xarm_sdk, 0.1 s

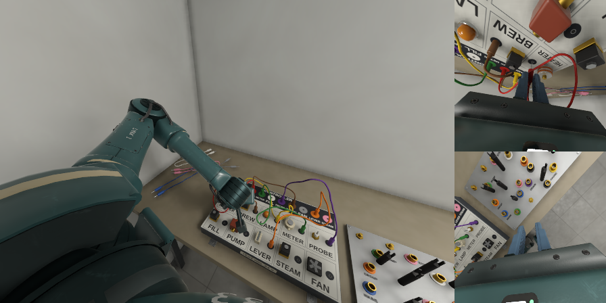R 350 -229 187, 24 -10 -97, -40 -92 -1, 22. L 397 269 83, 49 33 -80, -58 81 -2, 11. Base. Head 40 34. Camera 97 57 537, 63 53 -56, 64 -76 0
right.set_servo_cartesian([349.5, -228.6, 186.7, -179.7, -15.0, -23.6])
right.set_gripper_position(168)
left.set_servo_cartesian([397.5, 269.0, 83.5, -178.4, 36.5, -143.6])
left.set_gripper_position(83)
base.move(0.0, 0.0, 0.0)
head.move(40.1, 34.4)

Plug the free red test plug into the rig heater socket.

right.set_servo_cartesian([349.7, -228.7, 186.5, -179.7, -15.0, -23.6])
left.set_servo_cartesian([397.5, 269.0, 78.4, -178.4, 36.5, -143.5])
left.set_gripper_position(0)
base.move(0.0, 0.1, 0.0)
